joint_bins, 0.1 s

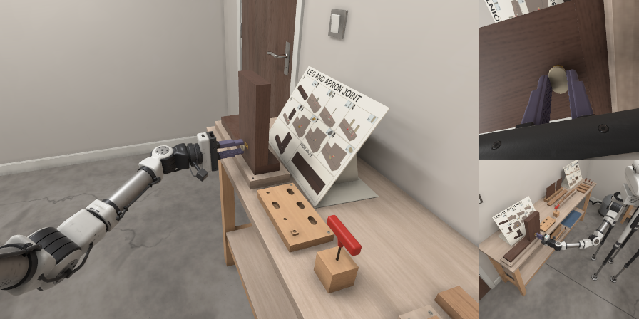R joints -62 42 45 66 68 46 -8, 916 271 90, 91 -41 1, 2 2 -100, 20. Torso joints 648. Base. Camera 410 -303 507, 57 64 -52, 74 -67 -2

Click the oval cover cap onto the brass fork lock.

129 128 128 127 128 128 128 28 128 128 128 128
